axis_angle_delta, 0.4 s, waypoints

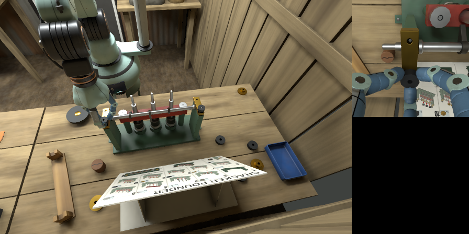R 416 39 227, 13 0 -99, 49 87 6, 19, tips 0 -18 146, 14 9 146, -15 9 146. Base. Camera 754 192 685, -55 14 -82, 19 98 4

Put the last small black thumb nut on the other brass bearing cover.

position: 0.0 0.0 -0.3; rotation: 0.01 0.00 -1.00 3.7; gripper: 2.2; thumb: 0.0 -0.2 0.0; index: 0.2 0.1 0.0; middle: -0.2 0.1 0.0
base: 0.0 0.0 0.0
